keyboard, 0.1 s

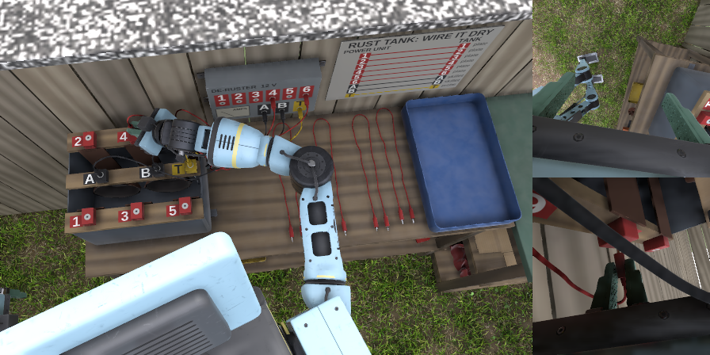R -344 1052 491, -76 54 35, -41 0 -91, 12. L -522 974 -3, 1 100 0, -9 0 100, 110. Base. Camera 2075, 1 95 32, 100 -1 0

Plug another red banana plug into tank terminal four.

R> f3 x11
